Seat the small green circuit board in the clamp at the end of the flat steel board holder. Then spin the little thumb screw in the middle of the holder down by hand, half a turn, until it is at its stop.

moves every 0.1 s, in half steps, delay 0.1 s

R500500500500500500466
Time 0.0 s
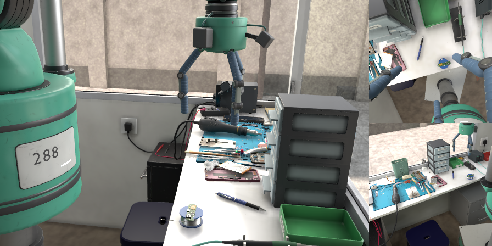C517 R519550434502600501535501406128e446371433

R497502499500486500500
R495508496500466500500
R492514495500446500500
R490518495497434499500
R489518493497428499500
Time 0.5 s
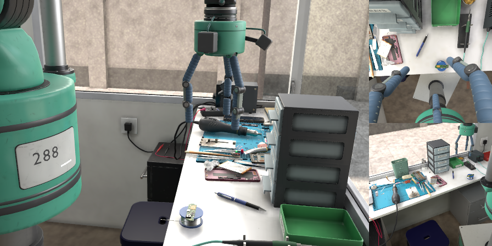C517 R518553433501600501566500425094e447372433

R487520494499426498500
R488524491499426498500
R485526491499426498500
R484530489498426501500
R484532489498426501500
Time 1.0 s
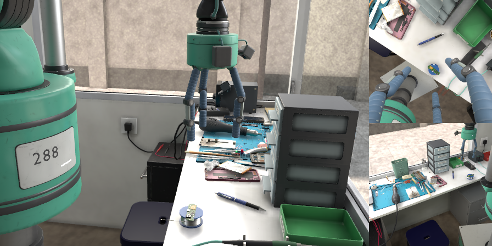C517 R514560430501600501599499484094e451375432

R482532490499426498500
R478534487499426498500
R480536486499426498500
R482538490500426500500
R482538490498426501500
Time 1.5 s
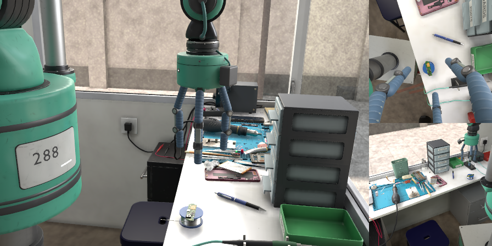C517 R509571427501600501582499557094e457379430

R484536489497426499500
R482536490499426498500
R482538490499426498500
R485538491498426501500
R486538492498426501500
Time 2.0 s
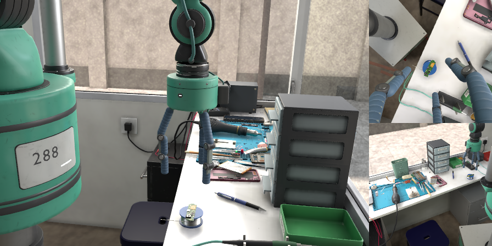C517 R505580425500600500534500594094e464385428

R488536491500426500500
R486536492500428500500
R491534494499426498500
R492532495499426498500
R495528496500426500500
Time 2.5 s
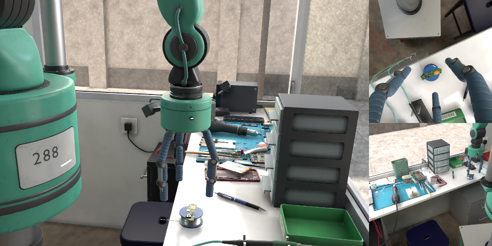C517 R502590423501600500466500594094e471392426

R493526497498426501500
R495522499500426500500
R497518499499426498500
R499516498499426498500
R497514499500426500500
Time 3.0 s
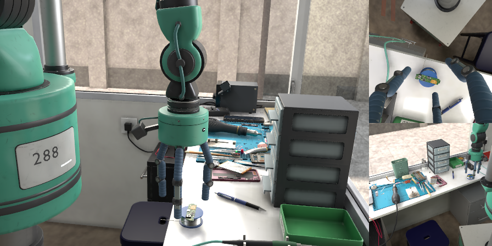C517 R501596423500600500413500550094e475396425

R499510498500436500500
R499506498500450500500
R498502501498470501500
R500502500
R500500500500498500500
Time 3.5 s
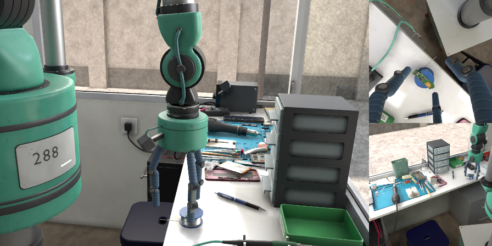C517 R501597422500600500401500514094e477398425

hold
hold
R500500500500500500495
R500502500
R500506500
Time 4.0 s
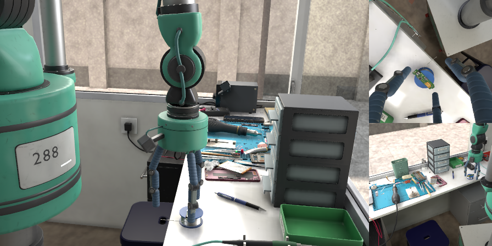C517 R501598422500600500401500513090e478398425

R500508500
R500506500
hold
hold
R500500500500502500487
hold
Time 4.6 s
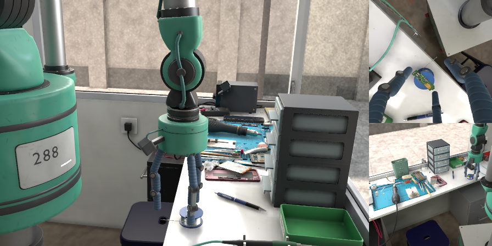C517 R501599422500600500401500514089e479399425

R500500500500500500500
hold
hold
hold
R498496501500500500493
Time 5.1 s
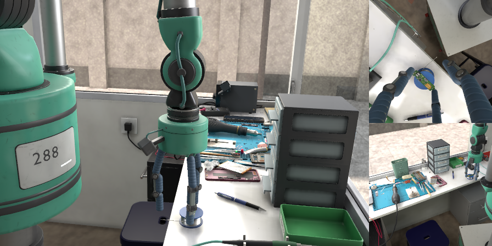C517 R501599422500600500401500514079e479399425

R500490500
R499482498
R499474498
R500476500500500500504
R503486501500500500490
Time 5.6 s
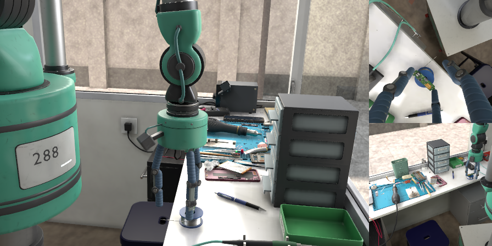C517 R501595422500600500401500514078e475395425

hold
hold
hold
hold
hold
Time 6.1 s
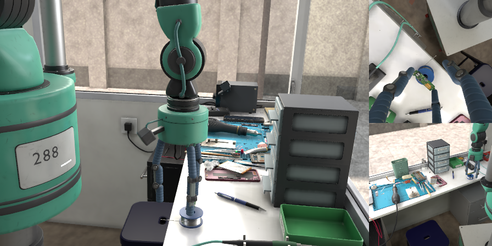C517 R501594422500600500401500514078e474395426

hold
R500500500500500500504
hold
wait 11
R501486521501500502500
R503474543504500502500
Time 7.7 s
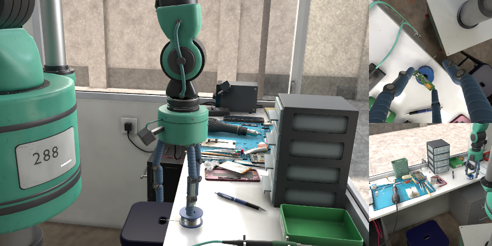C517 R501594423500600500401500514078e474394427

R507472569504500502490
R509478588505500504500
R512484605506500506500
R512490612506502506500
R514496615506502506500
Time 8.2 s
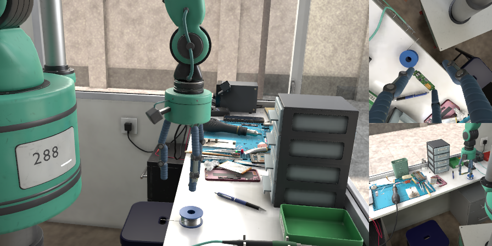C517 R503588447496600502401496515078e472391442

R512498617506500506500
R513500614506500506504
R513500614506500506500
R514498615504502507500
R513498614504502507500
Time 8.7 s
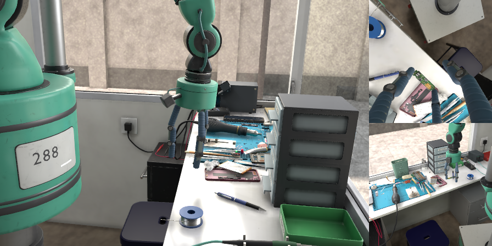C517 R507588477491600504402491515078e474393460

R511500615504500507500
R511500615504500507490
R513498614502502508500
R513500614502502508500
R514500615502500508500
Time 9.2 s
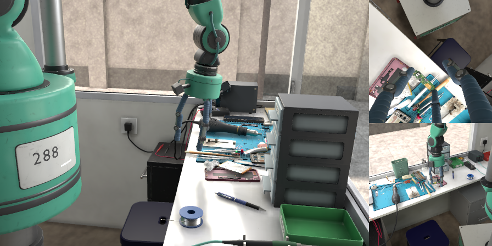C517 R509588504485599504402485516078e476398477

R511502615502500508500
R514508615501502506500
R513518609501502506504
R512526596501500506500
R509532576501500506500
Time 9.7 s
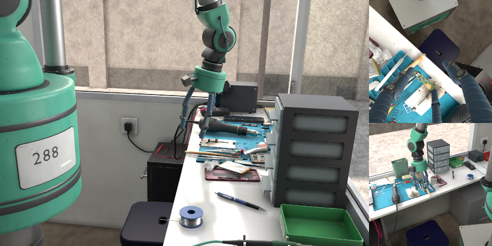C517 R513591536479598502404478516078e479408494

R504532553503502505500
R504526533502502503500
R502514515
hold
hold
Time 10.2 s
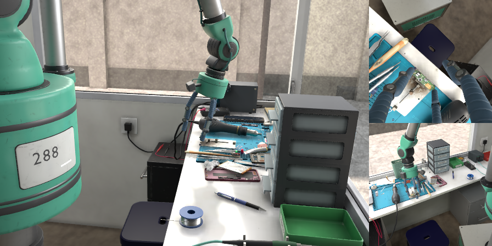C517 R514597544476597503404476517078e482415500

hold
R500500500500500500490
hold
hold
hold
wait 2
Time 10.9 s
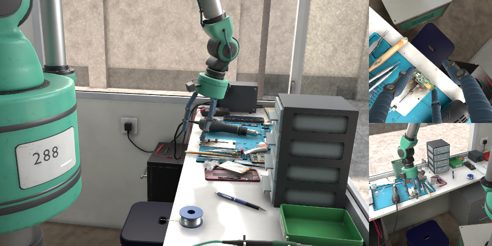C517 R514597544476597503404476517078e482415499

hold
hold
hold
R500498500500500500504
hold
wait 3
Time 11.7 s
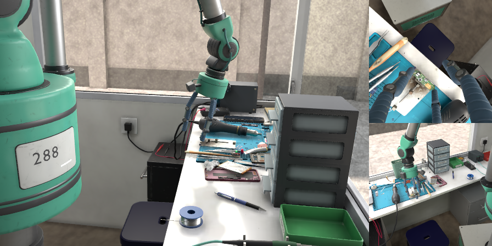C517 R514596544476597503404476517078e482414499

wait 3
R502508499501500502500
R504514500
R503516501501500502490
R501512502
R502508499
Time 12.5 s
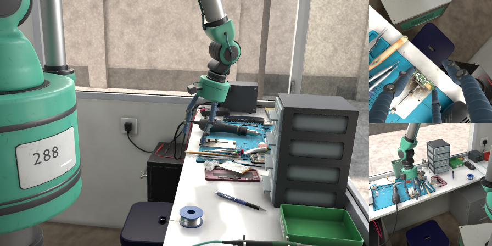C517 R514600544475597504405474516078e484417500

R504502500
R504500500
hold
R502502499499500498504
R502502499500500496500
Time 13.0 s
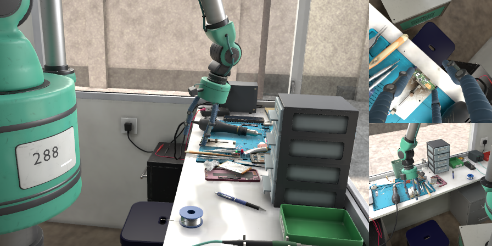C517 R515600544475597504405475517078e485418500

R503502498500500496500
R504502500500500496500
R503502501500500496500
hold
hold
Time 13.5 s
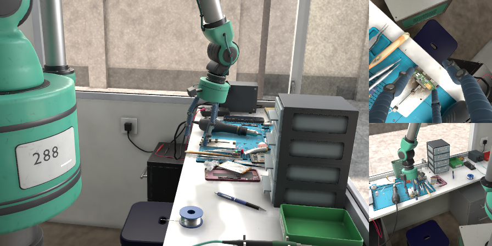C517 R516600544479598503404479517078e483417501

R500502500500500500490
hold
hold
hold
hold
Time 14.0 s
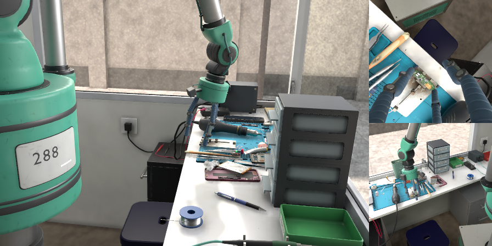C517 R516600544479598503404479517078e483417501

hold
R500502500501500502504
hold
hold
hold
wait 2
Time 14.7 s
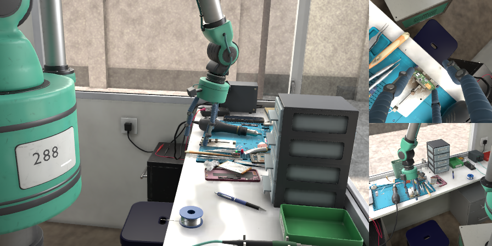C517 R516600544479598503404479517078e484417501

hold
R499502498500500500490
hold
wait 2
R499502498500500496500
R497504499498500489500
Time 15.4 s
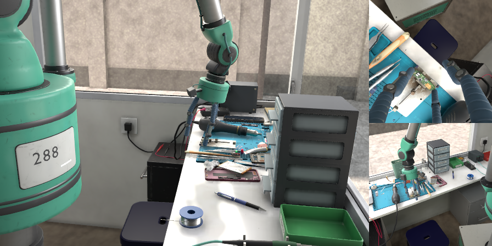C517 R516601544480598503403480517078e483417501

R497504499498500485504
R497504499498500485500
R496504500498500485500
R496504500496500486500
R496504500497500488500
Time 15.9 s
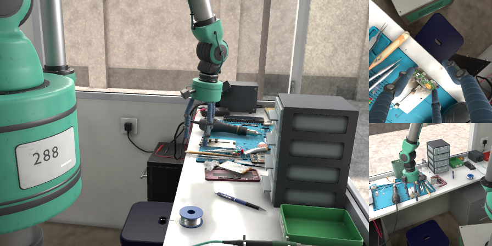C517 R515601544493600501402492517078e477414503

R498502501499500491500
R498502501500500496490
R498500501
hold
hold
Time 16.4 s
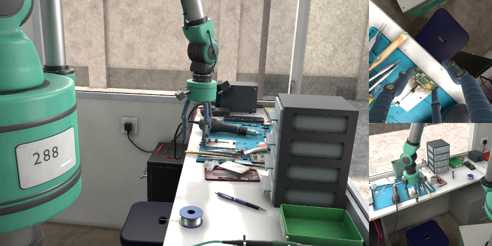C517 R514602544498600500401498517078e475414504

hold
hold
R500500500500500500504
hold
hold
hold
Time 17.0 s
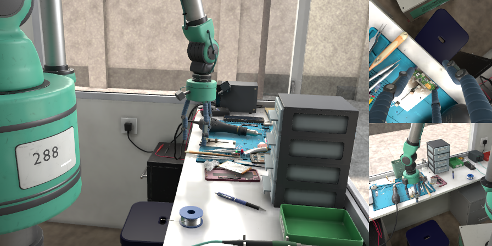C517 R514602544498600500401498517078e476414504

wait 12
R500500500500500500510
R500500500500500500509
hold
hold
hold
R499492498
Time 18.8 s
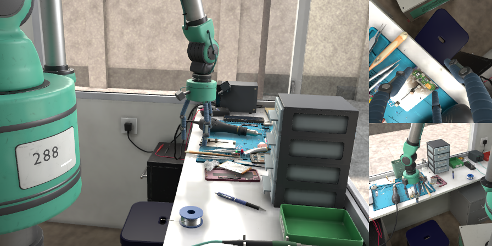C517 R514602544498600500401498517087e476414504

R499484498500500500460
R502478499502490499460
R507476500502476499460
R517480497500468500464
R530486496500466500500
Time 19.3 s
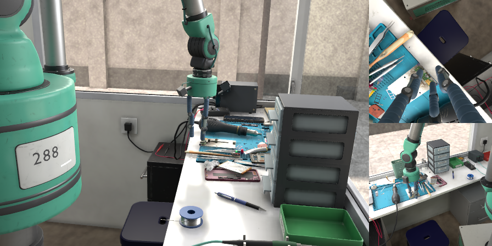C517 R516597544499600500400499503024e474410501

R538496493500466500500
R540500492499466498500
R538502493499466498500
R536502494501466497500
R529500494502466499500
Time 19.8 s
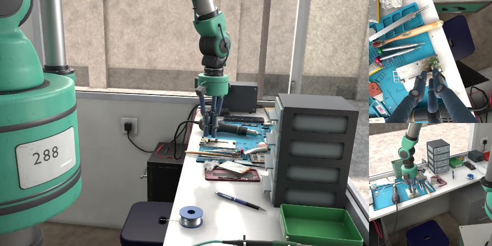C517 R527597542499600500405499468016e479412499

R521500496500468500500
R515500498499478498500
hold
hold
R500498500500500500500
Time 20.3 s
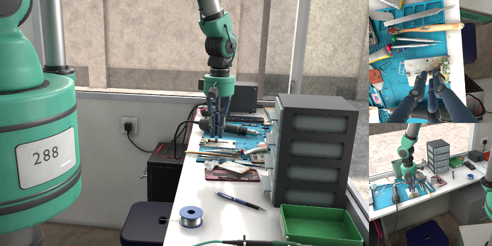C517 R529597542500600500410500456016e481413499

hold
hold
R500508500
R500514500
R500516500
R500510500
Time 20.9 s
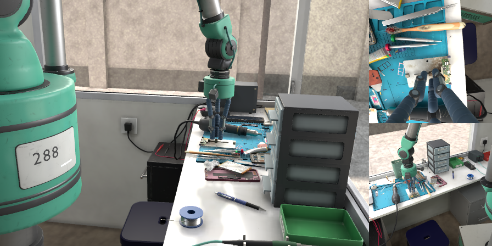C517 R530599542500600500410499456016e482415500

hold
R500500500
R500500500500500500484
hold
hold
hold
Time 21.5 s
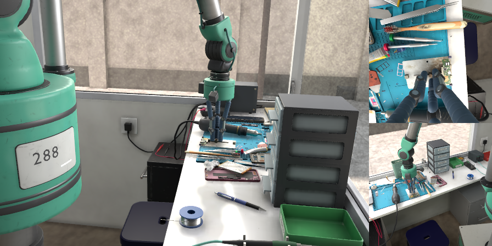C517 R530600542500600500410500456008e482415500

hold
R500500500
R500502500500508500500
R500502500500544500500
R500502500499582498500
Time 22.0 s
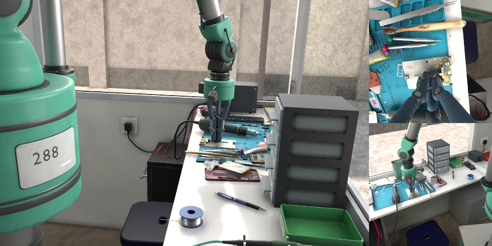C517 R530600542500600500403500476007e482415500

R500502500500602500500
R500502500502606499500
R499502498502606499500
R499502498500608500500
R499502498500606500500
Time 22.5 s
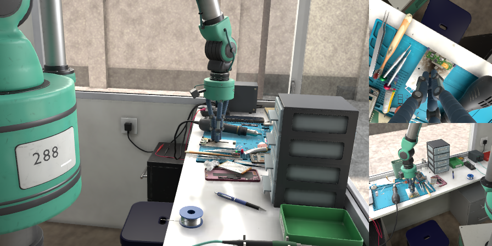C517 R530600542500600500426500567007e482415500

R499502498500606500500
R499502498500606500500
R498502501500606500500
R498502501500606500500
R500502500500606500500
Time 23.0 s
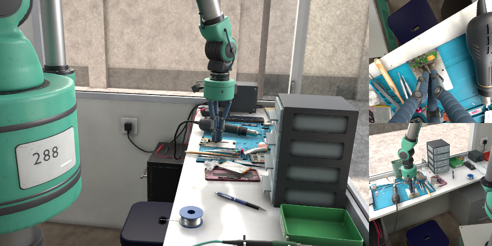C517 R530600542500600500514500599007e482415500

R499502498500606500500
R499502498500606500500
R499502498500606500500
R499502498500602500500
R499502498500584500500
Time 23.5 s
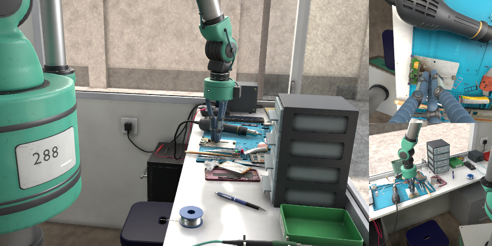C517 R530600542500600500589500546007e482415500

R499502498500560500500
R499502498500532500500
hold
hold
R500500500
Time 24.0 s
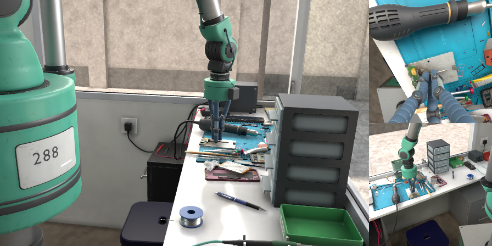C517 R530600542500600500597500526007e482415500

R500498500500500500510
R500498500500500500504
hold
hold
hold
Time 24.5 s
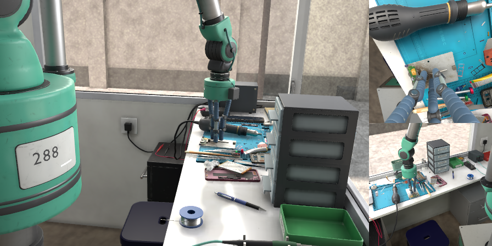C517 R530600542500600500597500526012e482415500

R498492501
R498482501500500500518
R500468500
R501458497500500500528
R500446500
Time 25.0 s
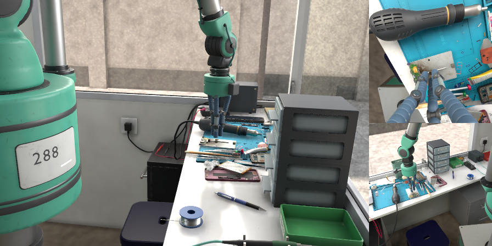C517 R530594542500600500597500526013e479411498

R501440502
R500448500
R500462500
R500480500
hold
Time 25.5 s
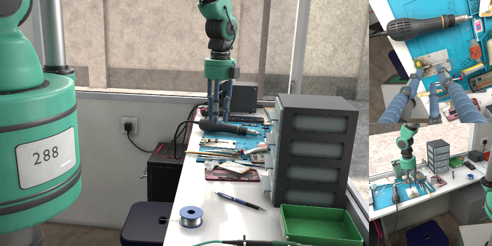C517 R530582542500600500597500526039e475403494

hold
hold
hold
hold
hold
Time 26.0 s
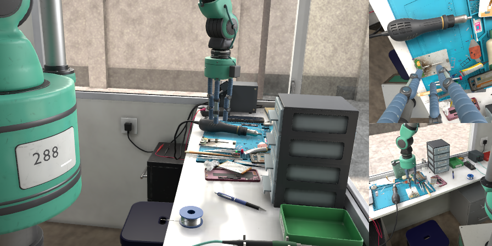C517 R530582542500600500597500526039e475403494

hold
hold
hold
hold
hold
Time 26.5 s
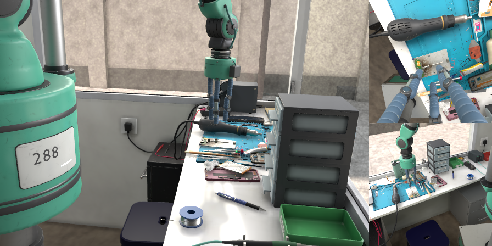C517 R530582542500600500597500526039e475403494

done
